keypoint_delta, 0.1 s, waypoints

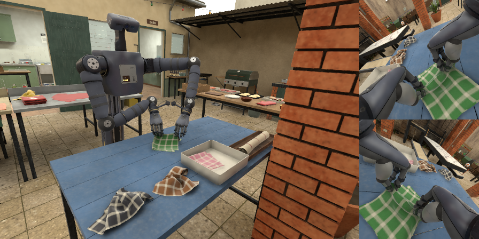R -98 461 1056, 17 99 -1, 23 -5 -97, 0, tips 16 41 124, 22 53 126, 5 51 125, -12 46 119, -28 49 109. L 3 461 1054, -16 99 -1, 27 5 96, 0, tips 18 -37 124, 22 -52 126, 7 -47 124, -13 -46 121, -27 -49 109. Base. Camera 529, 1 32 95, 100 -4 0

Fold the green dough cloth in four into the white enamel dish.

R500500500t504539477i497475487m500490495r500501500l500501500 L500500500t503462479i496526487m498508495r500500500l500500500 B500500500
